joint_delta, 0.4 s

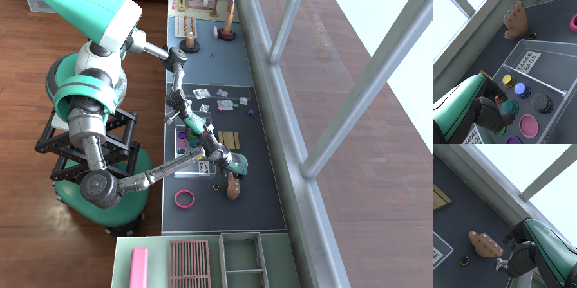R joints 78 72 -49 101 78 -71 11, 582 -338 926, 0 1 -100, 97 26 0, 20, tips 15 22 124, 15 71 125, 6 43 74, -10 40 66, -22 39 60. L joints 73 16 -77 113 29 -89 65, 450 -99 791, 0 -1 -100, -94 35 0, 14, tips 15 -26 124, 15 -66 126, 7 -45 63, -10 -42 56, -22 -42 51. Torso joints 153. Base. Camera 401 -926 1827, 11 62 -78, 99 0 14

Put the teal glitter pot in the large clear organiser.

R500500500500500500500501t500500500i500499500m500501499r500500499l500500500 L503497499497501495498503t500503500i500497500m500500501r500500500l500500500 B500500500
